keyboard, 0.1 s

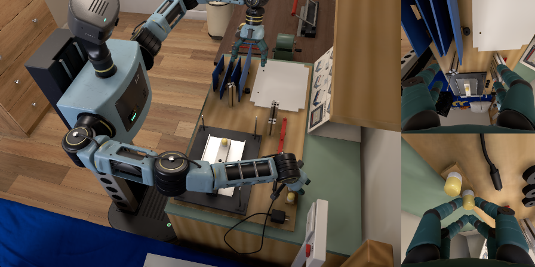R 233 940 497, 31 91 29, -69 0 72, 15, tips 18 -15 131, 19 16 131, -19 6 130, -19 -5 130. L 116 787 945, -12 93 -34, 94 0 -35, 100, tips 19 58 131, 19 -58 131, -19 -58 131, -19 58 131. Base. Camera 1793, -7 79 61, 100 9 0

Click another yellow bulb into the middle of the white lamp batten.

R> a3 r12 w2 x14
